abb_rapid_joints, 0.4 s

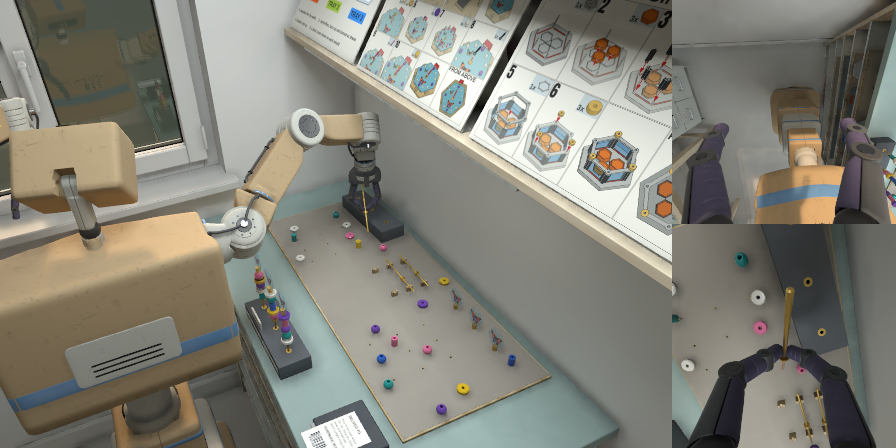R joints 130 41 111 62 58 39 -92, 302 -712 121, 12 -4 -99, -32 -95 0, 0, tips 0 -8 146, 0 9 146. L joints 157 -8 -143 77 -36 75 -89, 398 98 320, 0 0 -100, 0 -100 0, 126, tips 0 75 146, 0 -74 147. Torso joints 474. Base. Camera -953 -87 1001, 77 -32 -56, -42 -91 -5
T_ROB_R: MoveAbsJ [130.3,40.6,111.2,62.1,58.3,39.2,-92.0], vmax, fine, tool0;
T_ROB_R: g_MoveTo 0.2;
T_ROB_R: Set_thumb [0.0,-8.1,145.8];
T_ROB_R: Set_index [0.0,8.7,146.0];
T_ROB_L: MoveAbsJ [156.7,-8.0,-143.2,77.3,-36.5,75.3,-88.9], vmax, fine, tool0;
T_ROB_L: g_MoveTo 126.1;
T_ROB_L: Set_thumb [0.0,74.6,146.0];
T_ROB_L: Set_index [0.0,-74.1,146.5];
Set_torso [474.2];
Set_base [0.0,0.0,0.0];

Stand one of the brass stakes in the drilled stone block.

T_ROB_R: MoveAbsJ [131.8,37.3,115.8,65.3,50.1,24.7,-88.1], vmax, fine, tool0;
T_ROB_R: g_MoveTo 0.0;
T_ROB_R: Set_thumb [0.0,-2.2,143.4];
T_ROB_R: Set_index [0.0,0.1,142.1];
T_ROB_L: MoveAbsJ [156.9,-8.1,-143.3,77.1,-36.5,75.5,-89.0], vmax, fine, tool0;
Set_torso [473.0];
Set_base [0.1,-0.1,0.0];
